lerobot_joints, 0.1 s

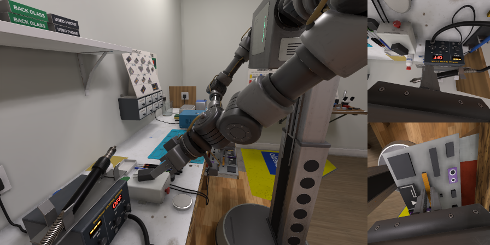R joints 38 3 -105 79 -59 -47 -106, 253 -26 33, 0 -1 -100, 100 -7 0, 10. L joints 34 76 -86 110 13 -30 69, 474 462 259, 75 -6 -66, 19 97 13, 0. Torso joints 914. Base. Camera 329 843 528, 16 -94 -30, -99 -16 -3
{"right_j1.pos": 38.3, "right_j2.pos": 3.5, "right_j3.pos": -105.4, "right_j4.pos": 79.2, "right_j5.pos": -59.3, "right_j6.pos": -46.9, "right_j7.pos": -106.0, "right_grip.pos": 9, "left_j1.pos": 33.8, "left_j2.pos": 76.1, "left_j3.pos": -86.5, "left_j4.pos": 110.4, "left_j5.pos": 12.8, "left_j6.pos": -30.2, "left_j7.pos": 69.2, "left_grip.pos": 0, "t1.pos": 914.1, "forward.pos": 0.0, "left.pos": 0.0, "turn_left.pos": 0.0}

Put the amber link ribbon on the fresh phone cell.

{"right_j1.pos": 38.4, "right_j2.pos": 3.9, "right_j3.pos": -105.5, "right_j4.pos": 79.7, "right_j5.pos": -58.6, "right_j6.pos": -46.9, "right_j7.pos": -106.4, "right_grip.pos": 7, "left_j1.pos": 33.8, "left_j2.pos": 76.1, "left_j3.pos": -86.5, "left_j4.pos": 110.4, "left_j5.pos": 12.8, "left_j6.pos": -30.2, "left_j7.pos": 69.2, "left_grip.pos": 0, "t1.pos": 914.1, "forward.pos": 0.1, "left.pos": 0.0, "turn_left.pos": 0.0}
